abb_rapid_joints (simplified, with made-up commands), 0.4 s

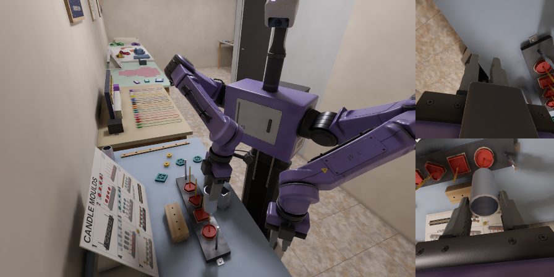R joints 124 3 65 92 90 87 -99, 458 49 235, 15 -9 -99, 49 87 -1, 45. L joints 152 45 19 119 -41 -69 81, 440 281 186, 0 0 -100, 39 -92 0, 22. Torso joints 767. Base. Camera 826 343 718, -65 -55 -52, -66 75 3
T_ROB_R: MoveAbsJ [124.2,3.4,65.3,91.7,90.5,87.3,-98.7], v10, fine, tool0;
T_ROB_R: g_MoveTo 44.7;
T_ROB_L: MoveAbsJ [151.8,45.1,18.6,118.7,-41.0,-69.1,80.7], v10, fine, tool0;
T_ROB_L: g_MoveTo 21.5;
Set_torso [767.1];
Set_base [0.0,0.0,0.0];

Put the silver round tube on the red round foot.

T_ROB_R: MoveAbsJ [114.6,0.0,60.4,91.2,84.9,78.1,-90.3], v200, fine, tool0;
T_ROB_R: g_MoveTo 38.8;
T_ROB_L: MoveAbsJ [151.8,45.1,18.6,118.7,-41.0,-69.2,80.6], v10, fine, tool0;
